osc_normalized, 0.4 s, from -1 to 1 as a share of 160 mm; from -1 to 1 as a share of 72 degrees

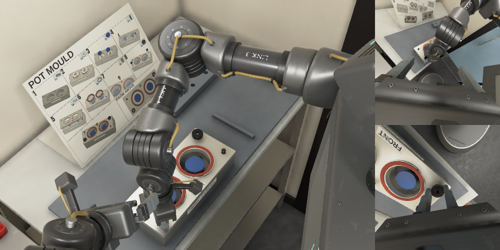R 446 -114 924, 0 0 -100, -54 84 0, 30. L 458 35 1234, -4 -75 -66, -92 -24 32, 110. Base. Camera 223 426 2001, 17 -61 -78, -97 -26 -1

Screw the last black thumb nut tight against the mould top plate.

[-0.002, 0.001, 0.005, 0.003, 0.000, -0.051, 0.28, 0.000, 0.000, 0.000, 0.000, 0.000, 0.000, -1.00, 0.000, 0.000, 0.000]
